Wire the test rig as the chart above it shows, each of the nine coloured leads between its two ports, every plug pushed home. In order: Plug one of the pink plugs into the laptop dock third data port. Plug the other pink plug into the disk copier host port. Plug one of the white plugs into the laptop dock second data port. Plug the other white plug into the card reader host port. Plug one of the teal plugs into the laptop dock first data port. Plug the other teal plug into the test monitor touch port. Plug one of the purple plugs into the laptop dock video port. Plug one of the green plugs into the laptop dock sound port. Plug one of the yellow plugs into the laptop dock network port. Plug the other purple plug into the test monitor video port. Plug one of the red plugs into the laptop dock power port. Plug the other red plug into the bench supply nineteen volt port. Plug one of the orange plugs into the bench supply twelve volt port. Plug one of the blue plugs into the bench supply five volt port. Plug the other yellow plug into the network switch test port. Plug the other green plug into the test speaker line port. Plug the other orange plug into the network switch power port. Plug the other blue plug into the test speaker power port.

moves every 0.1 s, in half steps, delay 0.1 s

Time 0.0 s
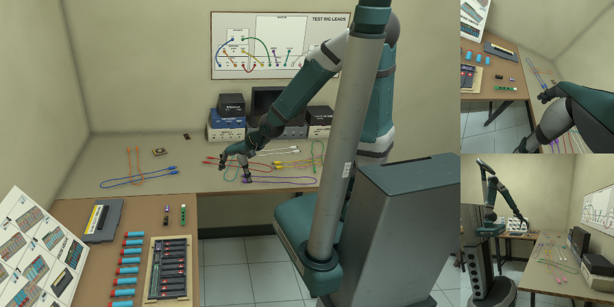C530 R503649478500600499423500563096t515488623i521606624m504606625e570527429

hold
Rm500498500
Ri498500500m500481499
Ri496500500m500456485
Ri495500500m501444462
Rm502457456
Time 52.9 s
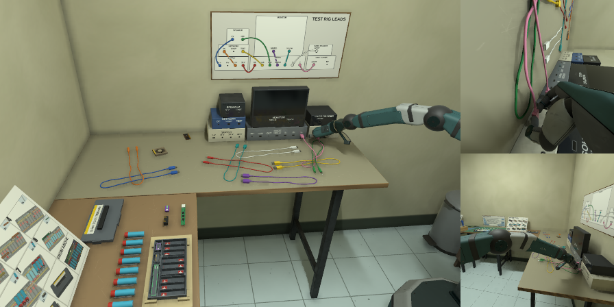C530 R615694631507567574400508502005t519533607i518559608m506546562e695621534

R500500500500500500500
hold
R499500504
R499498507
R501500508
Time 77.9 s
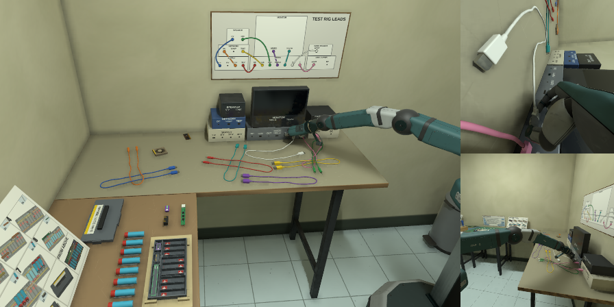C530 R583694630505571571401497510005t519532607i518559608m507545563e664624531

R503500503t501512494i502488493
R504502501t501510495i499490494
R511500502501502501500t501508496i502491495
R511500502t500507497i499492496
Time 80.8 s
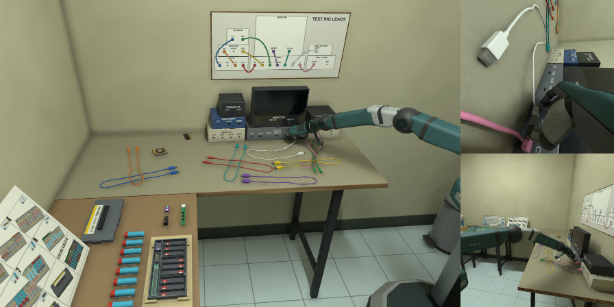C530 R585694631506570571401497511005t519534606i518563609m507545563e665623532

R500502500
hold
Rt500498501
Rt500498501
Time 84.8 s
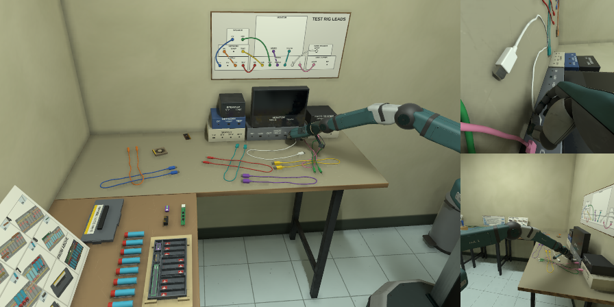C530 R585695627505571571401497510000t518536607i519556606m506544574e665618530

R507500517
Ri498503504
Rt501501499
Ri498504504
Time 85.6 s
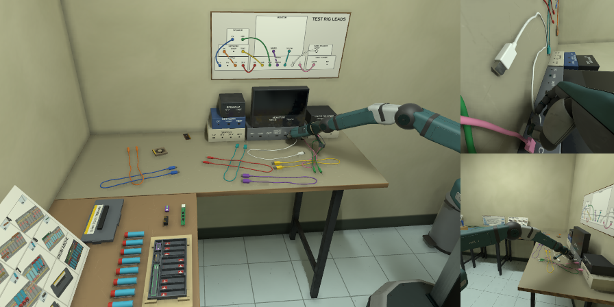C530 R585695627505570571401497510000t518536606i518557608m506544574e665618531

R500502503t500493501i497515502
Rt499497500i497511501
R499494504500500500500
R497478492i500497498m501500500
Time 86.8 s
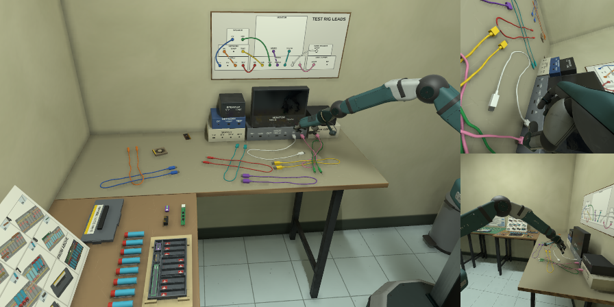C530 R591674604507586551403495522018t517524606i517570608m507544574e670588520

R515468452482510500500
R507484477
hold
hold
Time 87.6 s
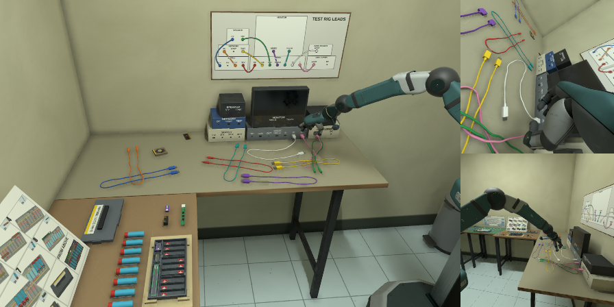C530 R594672595506595529410493543015t517526606i517568607m507544574e673580515

R502548507453570541500t500501500i500499500m499500500
R502548507454570540500t500501499i500497499
R502542504461560535500t500498501i500500501m500500501
R503532503469548526500t500501500i500498500m500500499
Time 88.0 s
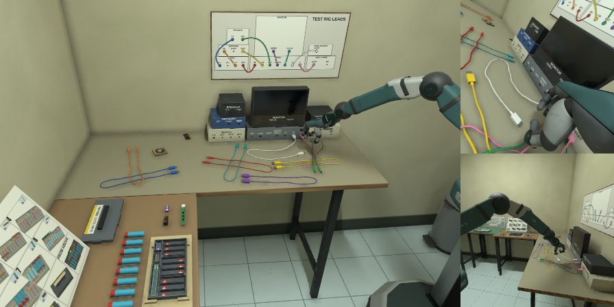C530 R594682595486599499443493582012t517528605i517566607m506544574e672585519

R501518501484528515500t501500501i500501501m500500501
R501506501495510506500
R500500500i500501500m500500501
hold
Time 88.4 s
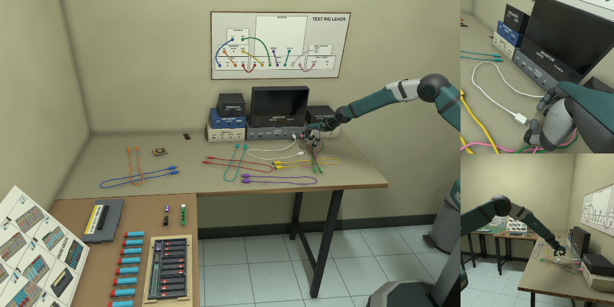C530 R593685595475597492459497591012t518528606i517566608m506543574e672588521

R497504500
R487522499500498500500
R474542499
R464558498500496500500
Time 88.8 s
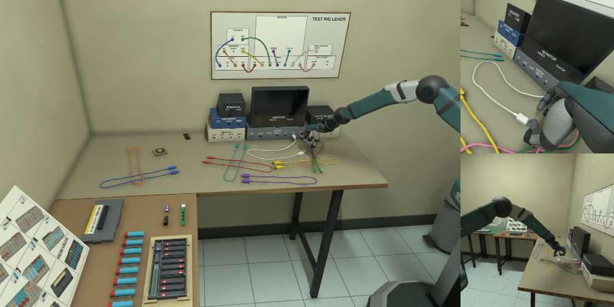C530 R592688595475597491458497591013t518528606i517567608m506543574e671589521

R464562498500496500500
R476554497500496500500
R490540499
R499522499
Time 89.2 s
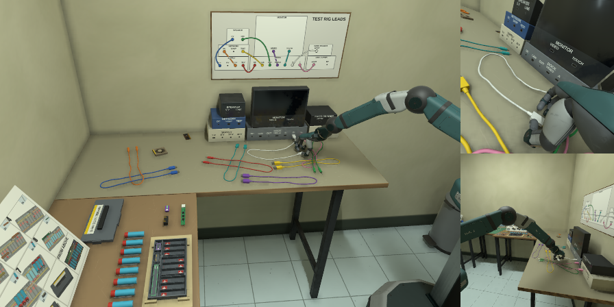C530 R586699595476597491456498590013t518528606i517567608m506543574e666599524

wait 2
R500500500t499499500
R500498500t500505500i501495500
hold
Rt500504500i500495500
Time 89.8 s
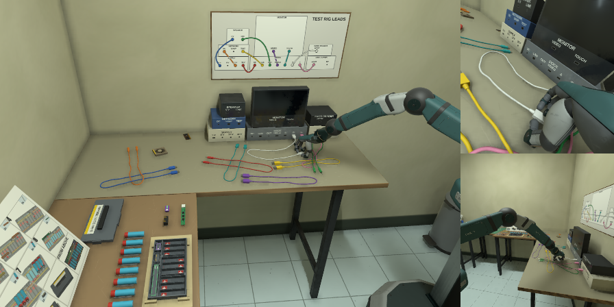C530 R586701595476597491456498590012t517528606i518566608m506543574e665601524

Rt500502500i500495500
Ri500495500
Ri500500499
Rt500499499i500499498m500500499
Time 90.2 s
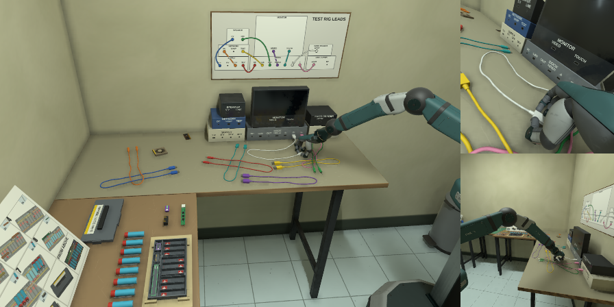C530 R586701595476597491456497590005t518532606i518560608m506543574e665601524

Rt500501499i500497498m500500497
Rt500501499
Rt500503499m500500497
Ri500497499m500500497
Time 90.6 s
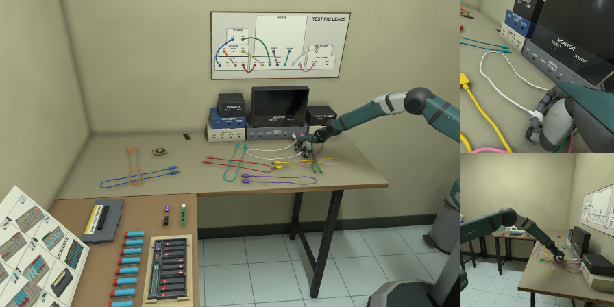C530 R586701595476597491456497590005t518532606i518560607m506543572e665601524

Rt500503499m500500497
Ri501496499m500500497
Rt500502499i500497499
Rt500501500i500499500m500500501
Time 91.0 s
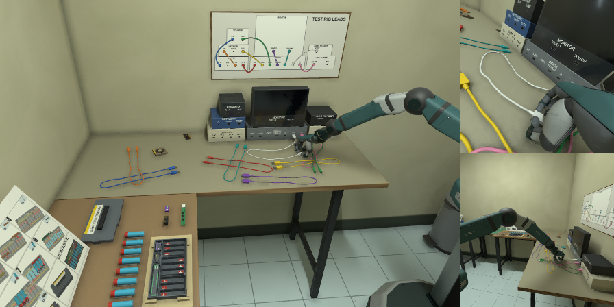C530 R586701595476597491456497590004t518533606i518560608m506544568e665601524

Rt500499500i500501500
Rt500496501i500503500
Rt500496499i500503499
hold
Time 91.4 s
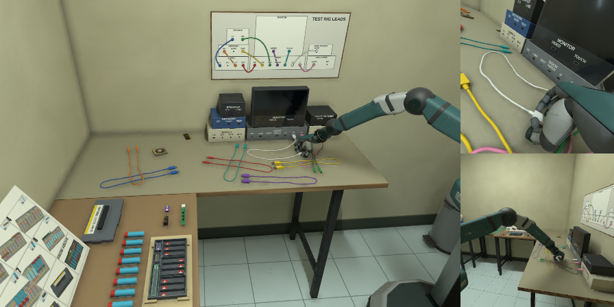C530 R586701595476597491456497590007t518531606i518562608m506544569e665601524

Rt500499500i500503500m500500502
Rm500500503
Rm500500504
R500502500
R500504500t500505500i500495500m500500502
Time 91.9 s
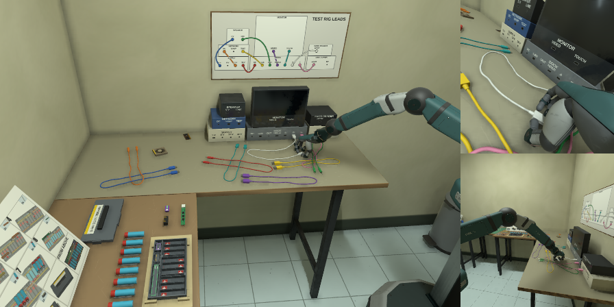C530 R586701595476597491456497590011t518529606i518565608m506543572e665601524

hold
Ri500495500
Ri501495500
Rt500499499i500499499
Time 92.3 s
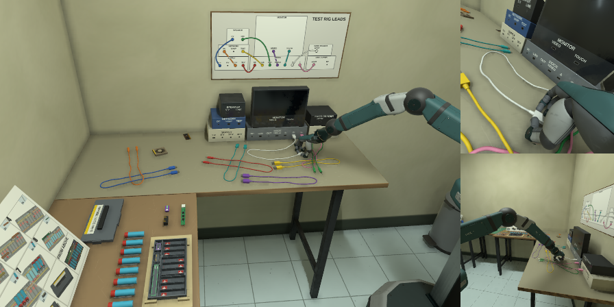C530 R586701595476597491456497590005t518532607i518561608m506543574e665601524

Rt500501499i500497498m500500498
Rm500500497
R500502500t500503499i501496498m500500497
Ri501496499m500500497
Rm500500497
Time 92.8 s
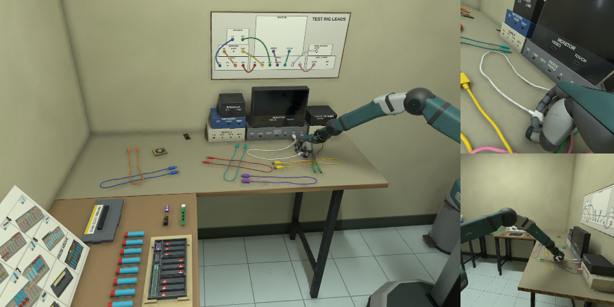C530 R586701595476597491456498590004t518532606i518560607m506543571e665601524

Rm500500497
R499502501501498499500m500500497
R499502501507490493500m500500497
R499502501510478485500m500500497
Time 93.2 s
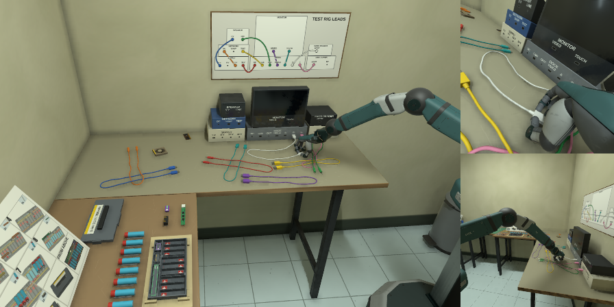C530 R586701595477597491455497589004t518533606i519560608m506543567e665601524

R497502500517466478500
R499500499521458473500
R499500499524456473500
R499500499525454474500m500501499
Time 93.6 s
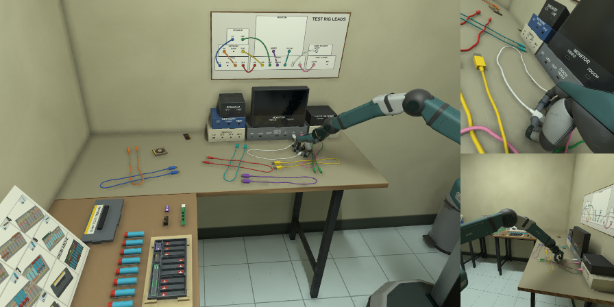C530 R586701595494600500433496575004t519533606i519560608m506543565e664602524

R499500499528454477500t499501500m500501500
R499500499530454478500
R499500499533456481500t499502499
R499500499534456482500
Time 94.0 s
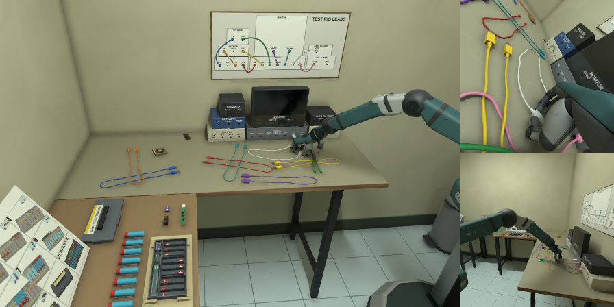C530 R586701596507598520413496548005t518533606i519560608m506544565e663602523

R500500497537458485500
R500502497540460488500
R500502497543462490500
R500502497546464493500
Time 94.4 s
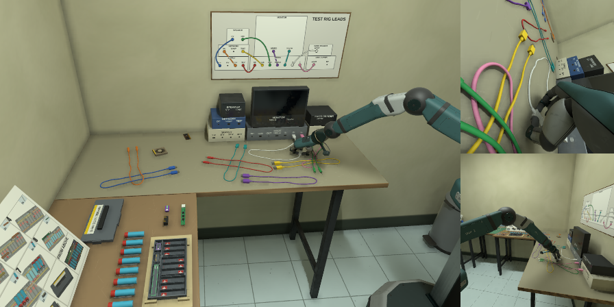C530 R586700597506588548402496520004t518533606i519560608m506544565e663600522

R501502499549468496500
R501502499551472497500
R501502499545478500500
R501502499537484501500
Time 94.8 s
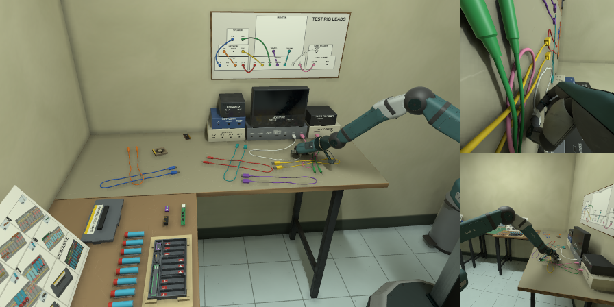C530 R586699597495566575400497496004t518533606i519560608m506544565e663599520

R500502500521492500500
hold
R500500500501500501500t500501499
Rt501500500i500497499m500500501
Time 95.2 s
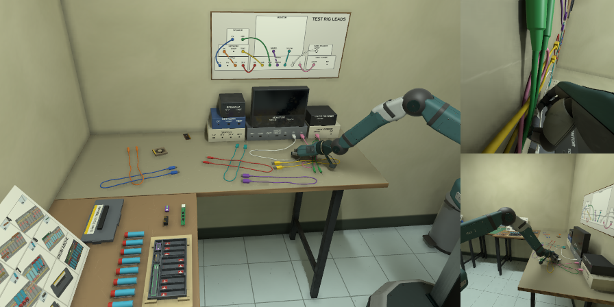C530 R586699597491556582400498491004t518533606i519560608m506544565e662600521

Ri500497498m500500502
hold
Rt500502499i501495498m500499502
Rt501506497i502492496
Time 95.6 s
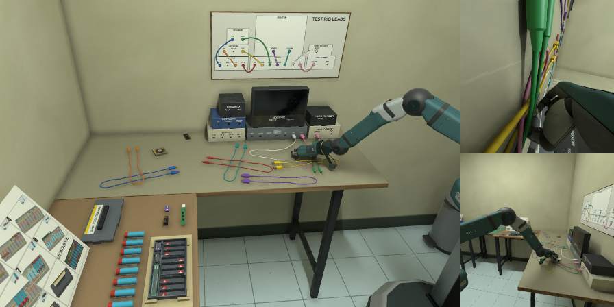C530 R586699597491556583400497491005t518533606i518560608m506544567e662600521

R500494500t501511495i502488494m500500499
R500476500t501509495i502489494m500500497
R500456500t500507497i501492496
R500440500497500500500m500500497
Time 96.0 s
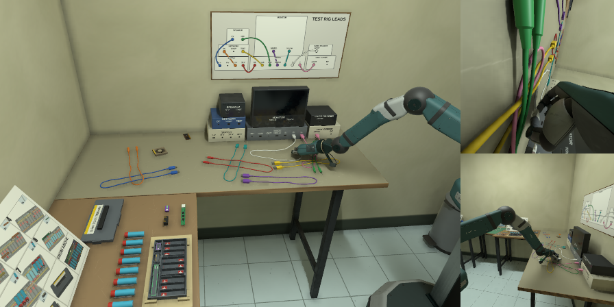C530 R586696598491556583400497491004t518533606i518559608m506544566e662599520

R500428500493502499500m500501498
R499418501489504498500
R499416501487506499500
R500428500487506499500
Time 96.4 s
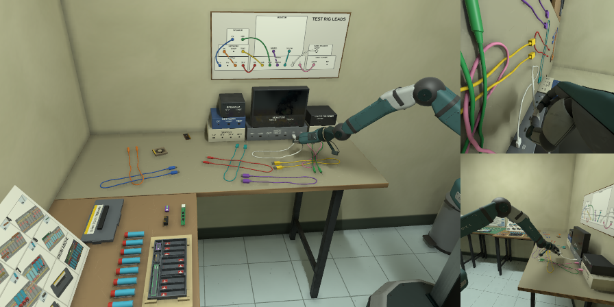C530 R586681597493560580400498493004t518533606i518559608m506545563e666589517

R500448500490504499500
R500474500
hold
hold
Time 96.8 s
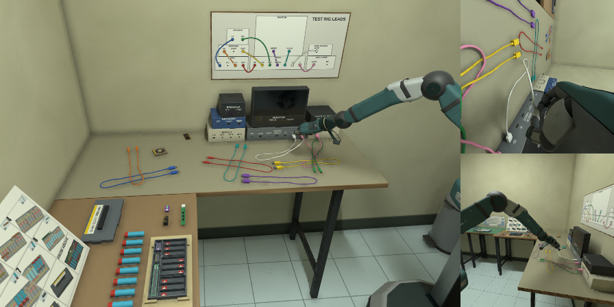C530 R586672597495564576400497495004t518533607i518559608m506545563e669583514

hold
B493500500
B479500501
B462500501
B451500502
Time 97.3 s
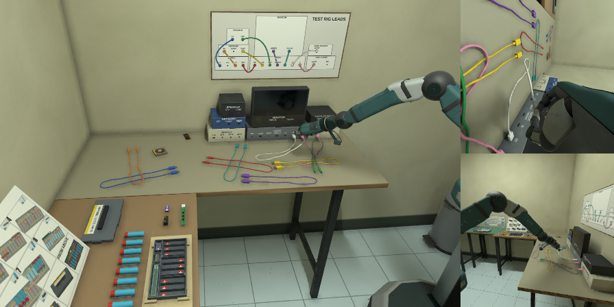C530 R588673597495564576400498495004t518533607i518559608m506545563e673583514

B446500502
B448500502
B457500502
B473500501
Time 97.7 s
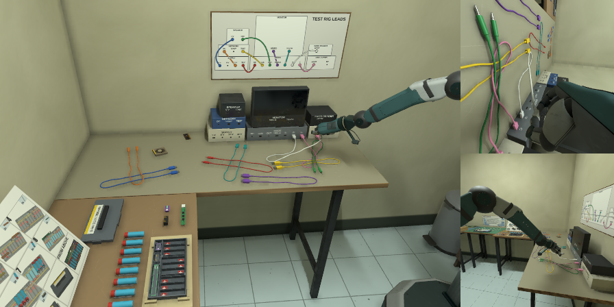C530 R609672599494564576400497495004t518533607i518559608m506545563e693583516

hold
hold
hold
R501498501
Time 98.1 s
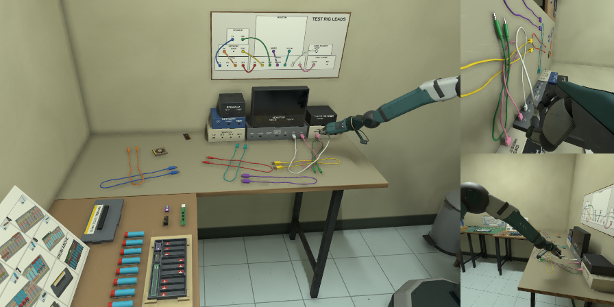C530 R615673599494564576400497494004t518533607i518559608m506545563e700583517

hold
hold
hold
hold
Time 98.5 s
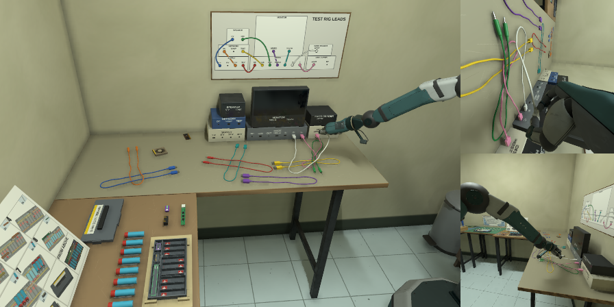C530 R615672599494564576400497494004t518533607i518559608m506545563e700583517

R503494524499504499500
R506490548494508498500
R508488566493510496500
R508486569493510496500
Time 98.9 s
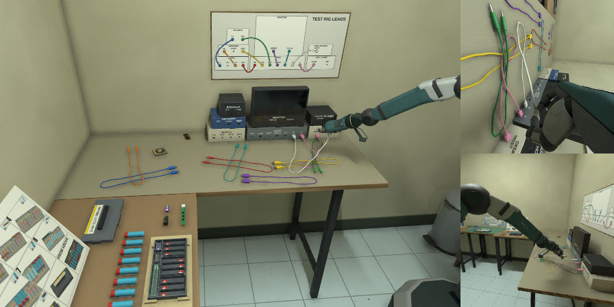C530 R616672604497566575400498497004t518533607i518559608m506545563e700584519

R510484573493510496500t501508496
R510484573494510498500t501510495i502490495
R508486569494510498500t501511494i502488494
R508488558494508498500t502513493i503487493
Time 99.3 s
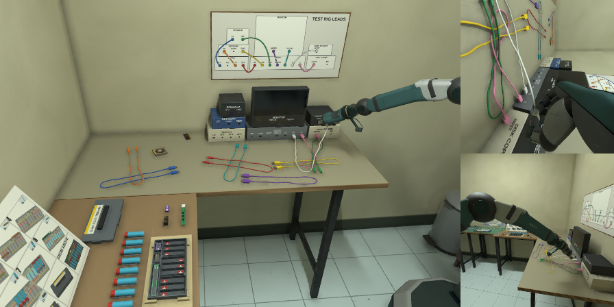C530 R618669619504570572400501504004t518533606i518559608m506545563e700591525

R505492537t502515492i503486491
R504496514500502500500t502516491i503484490
R500498500t502514492i500486491
Rt501510495i500490494m500501499
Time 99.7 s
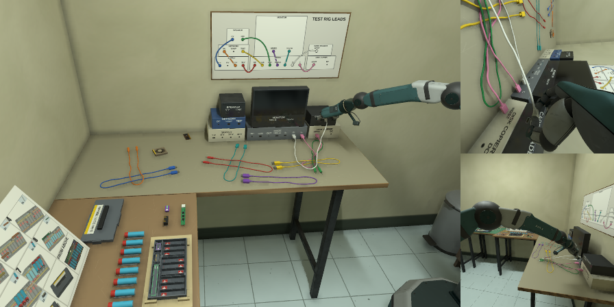C530 R620667627507572569400502508004t518533606i520559608m506545563e700597529

Rt501507496i501493496
Ri501493496
R500500500
R497508503
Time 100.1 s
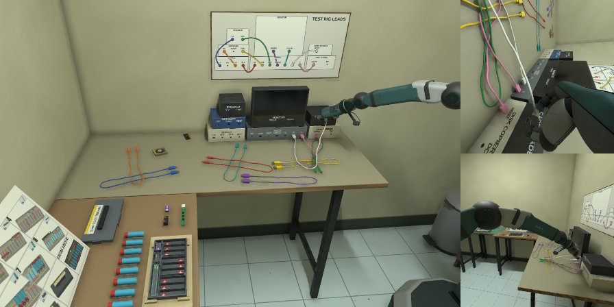C530 R620667627507571570400502508005t518533606i519559608m506546562e700596528

R492518509
R488526513
R488528513
R489528512503498500500
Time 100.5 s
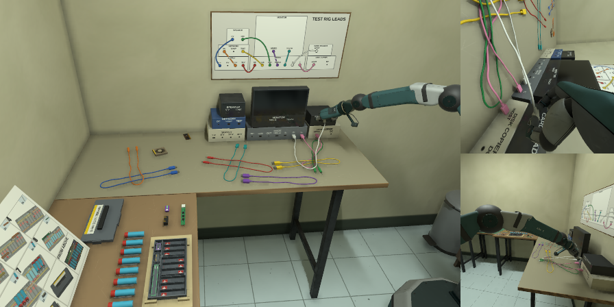C530 R618670628507571570400502508005t518533606i519559608m506546562e699600530

R489528512
R492520509
hold
hold
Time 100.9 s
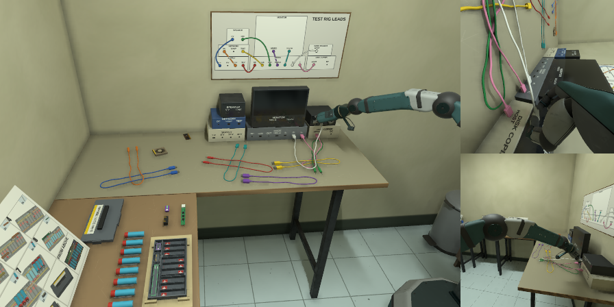C530 R616676631507571570400502508005t518533606i519559608m506546562e697607532

R499498499
hold
hold
hold
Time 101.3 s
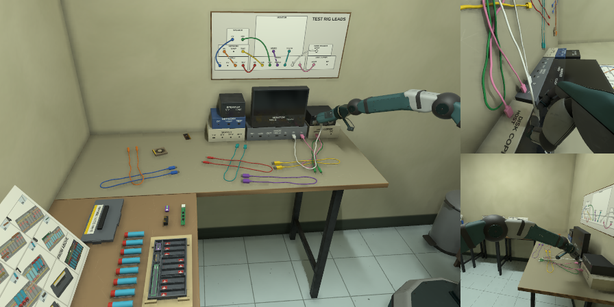C530 R616676631507571571400502508005t518533606i519559608m506546562e697608532

R500500503
R499500507
R498500509
R499500507
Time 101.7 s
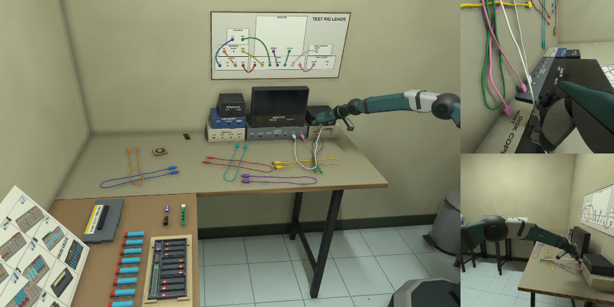C530 R616676631507570571400502508005t518533606i519559608m506546562e697609532

R499500507500500500500
R500500506
R499500507
R499500507
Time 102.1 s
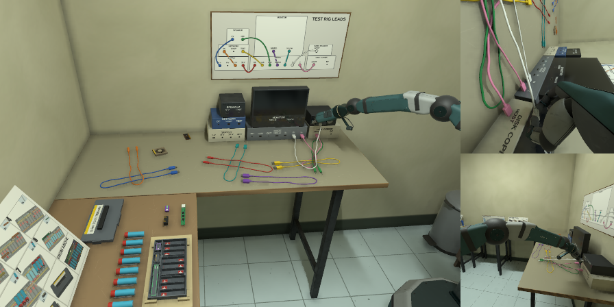C530 R616676633507570571400503508005t519533606i519559608m506546562e697611533

R499500507
R499500507500502500500t500508496i501491495
Rt500510495i502489494
Rt500512494i502488493
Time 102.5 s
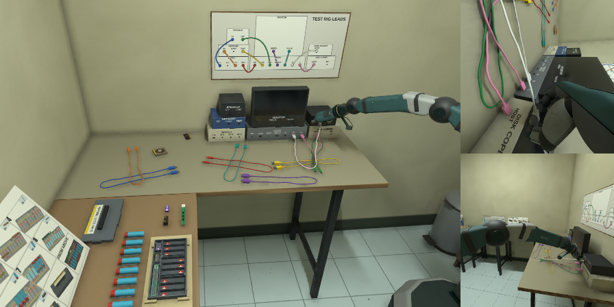C530 R615676634508570571400503508005t520533606i519559608m506546562e697613533

R499500504500500500500t500514493i503486492
Rt500515492i502485491
Rt500516491i503484490
hold
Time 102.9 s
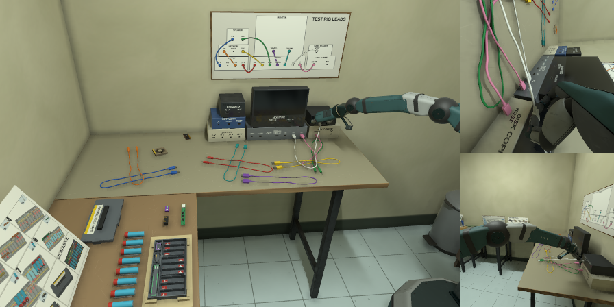C530 R615676634508571570400503508005t520533606i518559608m506546562e697613533

R499500501i502484490
R499502501t499513493i500487492
R503502503t499510495i500490494
R507500504t500508496i502491496
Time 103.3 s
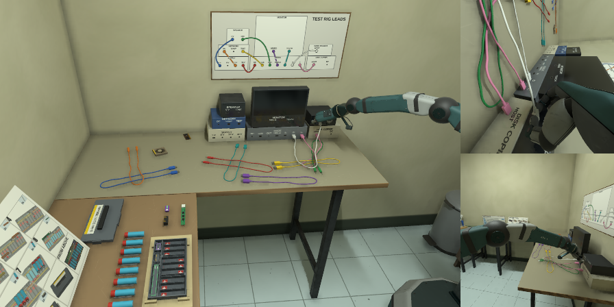C530 R616676634508571570400502508005t519533606i518559608m506546562e697613533

R510498504500502500500t499507496i501492496
R513498503t499505497i501493497
R516500503i501494497
R514500505t500504498
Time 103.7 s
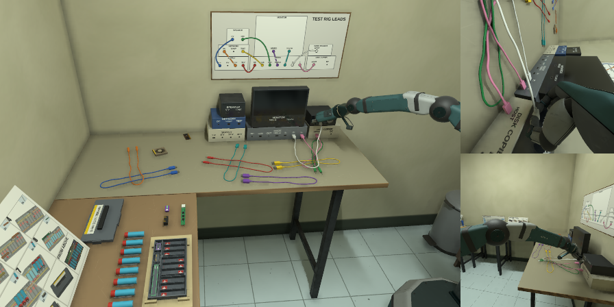C530 R616676634508570570400502509005t518533606i518560608m506546562e697611533

Rt500503499
R507500504
hold
Rt501503498i501493497
